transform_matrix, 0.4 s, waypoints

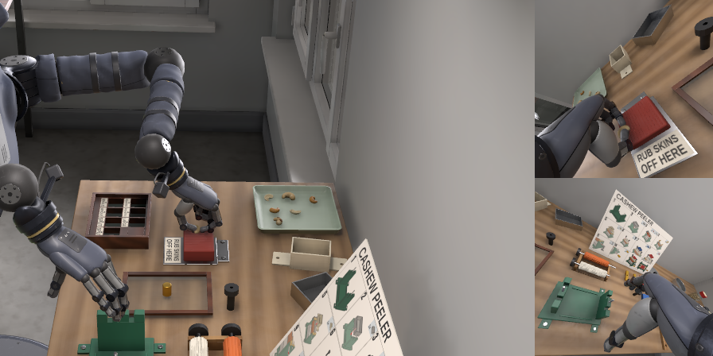R 503 -403 215, 0 0 -100, 100 0 0, 96, tips 15 -12 123, 21 106 124, 4 106 125, -13 107 122, -28 104 102. L 542 94 29, -5 5 -100, -95 -31 3, 1, tips 18 -35 106, 19 -55 108, 6 -45 63, -10 -43 56, -22 -42 50. Base. Camera 988 -1451 1121, -17 85 -51, 97 23 6
right matrix: 0.000 1.000 -0.002 0.503 1.000 0.000 -0.003 -0.403 -0.003 -0.002 -1.000 0.215; gripper: 0.096; thumb: 0.015 -0.012 0.123; index: 0.021 0.106 0.124; middle: 0.004 0.106 0.125; ring: -0.013 0.107 0.122; little: -0.028 0.104 0.102
left matrix: 0.306 -0.951 -0.048 0.542 -0.950 -0.309 0.049 0.094 -0.061 0.031 -0.998 0.029; gripper: 0.001; thumb: 0.018 -0.035 0.106; index: 0.019 -0.055 0.108; middle: 0.006 -0.045 0.063; ring: -0.010 -0.043 0.056; little: -0.022 -0.042 0.050
base: 0.000 0.000 0.000

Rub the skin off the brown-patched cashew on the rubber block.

right matrix: 0.000 1.000 -0.001 0.503 1.000 0.000 -0.003 -0.403 -0.003 -0.001 -1.000 0.215
left matrix: 0.301 -0.954 -0.009 0.545 -0.950 -0.299 -0.086 0.093 0.080 0.034 -0.996 0.027; gripper: 0.000; thumb: 0.018 -0.040 0.104; index: 0.020 -0.049 0.105; middle: 0.006 -0.045 0.062
